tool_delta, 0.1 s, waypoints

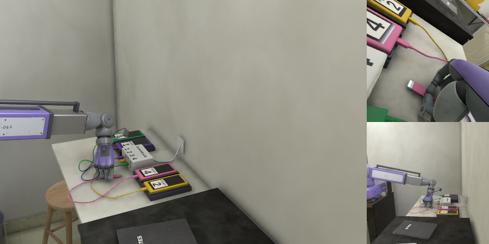R -260 787 1246, 3 100 4, 15 3 -99, 0, tips 18 40 103, 20 53 103, 7 32 74, -8 29 68, -17 31 59. Base. Camera 781, 1 39 92, 100 -3 0

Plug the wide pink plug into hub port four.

R501500498t500503499i501497498m500501499r500500498l501500501 B500500500
